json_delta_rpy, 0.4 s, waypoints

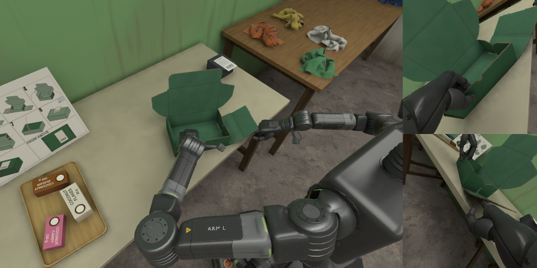R 407 -130 764, 13 13 -98, 70 69 19, 0, tips 39 84 86, 27 145 95, 5 41 64, -10 38 58, -21 38 54. L 493 195 833, 9 -6 -99, -84 53 -11, 0, tips 16 -45 123, 22 -58 125, 3 -53 125, -12 -50 121, -28 -52 110. Base. Camera 62 534 1644, 46 -40 -79, -55 -83 10

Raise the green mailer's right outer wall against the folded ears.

{"right": {"position": {"x": 37.8, "y": 22.2, "z": 13.3}, "rotation": {"roll": 3.9, "pitch": -3.8, "yaw": 12.7}, "thumb": {"thumb_x": 0.1, "thumb_y": 0.1, "thumb_z": 0.0}, "index": {"index_x": 1.7, "index_y": 1.3, "index_z": -2.5}, "middle": {"middle_x": 0.0, "middle_y": -0.8, "middle_z": 0.0}, "ring": {"ring_x": -0.2, "ring_y": -0.7, "ring_z": 0.7}, "little": {"little_x": 0.8, "little_y": -0.5, "little_z": 0.4}}, "left": {"position": {"x": -2.4, "y": -0.3, "z": -13.2}, "rotation": {"roll": 0.3, "pitch": 0.9, "yaw": 0.0}, "thumb": {"thumb_x": 4.8, "thumb_y": -37.3, "thumb_z": -23.7}, "index": {"index_x": -1.9, "index_y": 21.9, "index_z": -10.3}, "middle": {"middle_x": 1.7, "middle_y": 10.6, "middle_z": -4.9}, "ring": {"ring_x": 0.7, "ring_y": 3.5, "ring_z": -1.6}, "little": {"little_x": -0.1, "little_y": -0.4, "little_z": 0.0}}}
